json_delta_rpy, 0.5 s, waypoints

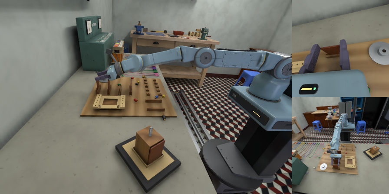R 968 -37 91, 94 3 -35, 3 -100 0, 48. Base. Camera 811 647 377, -11 -85 -51, -99 7 9

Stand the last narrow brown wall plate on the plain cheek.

{"arm": {"position": {"x": -14.1, "y": 16.0, "z": 44.9}, "rotation": {"roll": 2.5, "pitch": -2.1, "yaw": -1.9}, "grip": 0.54}, "base": {"forward": 0.0, "left": 0.2, "turn_left": 0.0}}
